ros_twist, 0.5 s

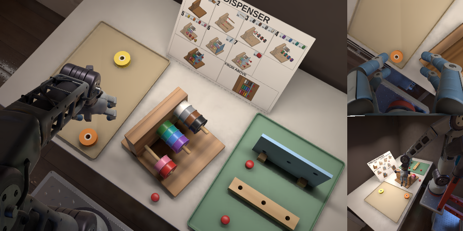R 603 171 182, 8 16 -98, 60 -80 -8, 65, tips 18 -41 146, 18 40 146, -18 41 146, -18 -41 146. Base. Camera 414 -245 1124, 30 22 -93, 57 -82 -1

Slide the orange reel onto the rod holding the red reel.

twist: {linear: {x: -0.087, y: 0.048, z: -0.173}, angular: {x: -0.38, y: 0.39, z: -0.31}}
gripper: {position: 0.065}
thumb: {thumb_x: 0.000, thumb_y: 0.000, thumb_z: 0.000}
index: {index_x: 0.000, index_y: 0.000, index_z: 0.000}
middle: {middle_x: 0.000, middle_y: 0.000, middle_z: 0.000}
ring: {ring_x: 0.000, ring_y: 0.000, ring_z: 0.000}
cmd_vel: {linear: {x: 0.000, y: 0.000}, angular: {z: 0.000}}
